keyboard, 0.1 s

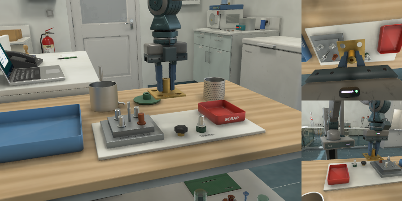R 36 205 749, 0 100 -1, 96 0 27, 24. Base. Camera 333, -1 31 95, 100 3 0

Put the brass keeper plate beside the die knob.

> d5 f18 w2 x24
